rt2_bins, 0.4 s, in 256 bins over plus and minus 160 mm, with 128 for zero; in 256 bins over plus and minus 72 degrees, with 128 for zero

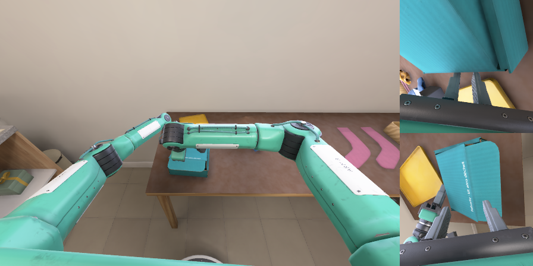R 556 104 203, 41 -1 -91, -91 4 -41, 58. L 720 110 53, -16 -63 -76, 53 59 -61, 20. Base. Head 3 44. Camera 139 6 742, 71 4 -70, 6 -100 0

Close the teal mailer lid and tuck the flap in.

0 116 128 123 128 139 128 214 128 128 128 128 128 128 208 128 128 128 128 128
